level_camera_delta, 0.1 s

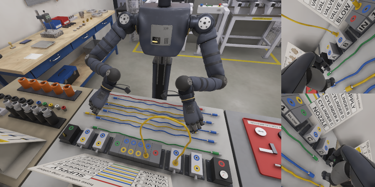R -258 576 466, -42 90 9, -32 -6 -94, 10, tips 15 29 124, 15 65 125, 6 43 74, -10 40 66, -21 39 59. L 226 577 347, 39 91 -11, 14 6 99, 10, tips 15 -29 124, 15 -65 125, 7 -44 74, -10 -40 66, -21 -39 60. Base. Camera 674, -3 70 72, 100 4 0

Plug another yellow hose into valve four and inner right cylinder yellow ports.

R459512521505497516499t500500500i500500500m500500500r500500500l500500500 L508512510497503483501t500500500i500499500m500501499r500500500l500500500 B500500500
